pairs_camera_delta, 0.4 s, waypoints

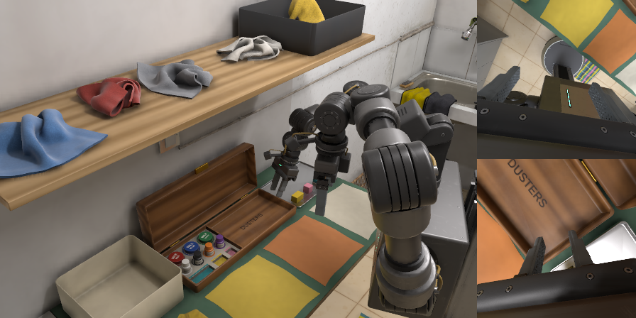R 144 119 1691, -30 88 36, -39 -46 80, 38. L 199 83 1035, 0 85 52, 32 -49 81, 110. Base. Camera 1060, 0 -86 -52

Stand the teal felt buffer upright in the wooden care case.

R: position x=+119 y=-55 z=+92 rotation rx=-0.2 ry=-13.9 rz=-6.6 grip=+5 | L: position x=+0 y=+0 z=+0 rotation rx=+0.0 ry=+0.0 rz=+0.0 | base forward=+0 left=+0 turn_left=+0.0
